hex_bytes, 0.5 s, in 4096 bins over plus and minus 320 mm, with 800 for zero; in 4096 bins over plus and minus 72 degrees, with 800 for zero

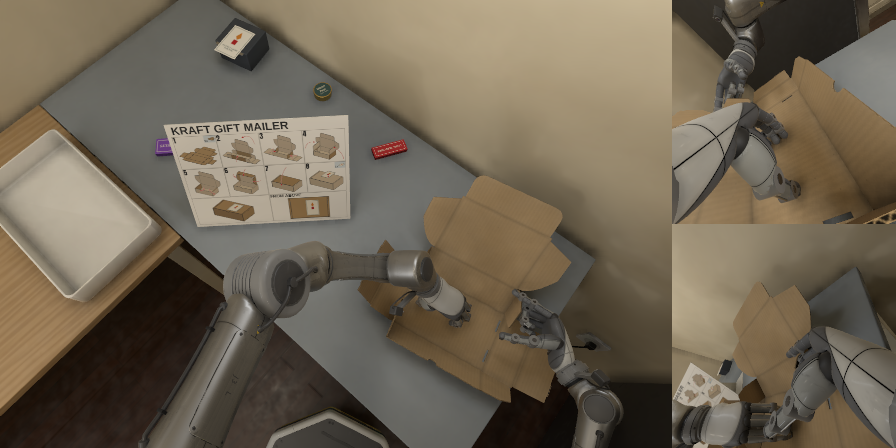R 386 925 130, -88 10 46, 47 33 82, 72, tips 9 -9 133, 17 111 135, 7 47 81, -11 44 71. L 236 1009 146, 1 100 0, -91 0 41, 69, tips 12 -8 134, 25 -93 135, 6 -93 135, -11 -94 131. Base. Camera 1026, -1 93 35, 100 2 0

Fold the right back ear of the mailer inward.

79D6F78098008008004E18008008007FA800801800800800800800800800800800800800800576800800800800800800800800800800800800800800800
